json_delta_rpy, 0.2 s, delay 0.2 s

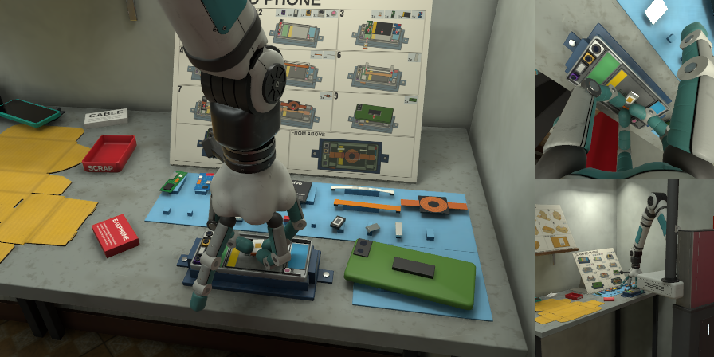R 503 -51 34, 2 1 -100, 8 -100 -1, 12, tips 0 -12 133, 103 -34 137, 9 12 133, -8 11 132, -103 -34 136. Base. Camera 81 -281 485, 74 37 -57, 42 -91 -4

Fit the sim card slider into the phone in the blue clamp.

{"arm": {"position": {"x": -22.4, "y": 12.8, "z": -0.7}, "rotation": {"roll": -0.1, "pitch": -0.7, "yaw": -1.7}, "grip": 0.05}}
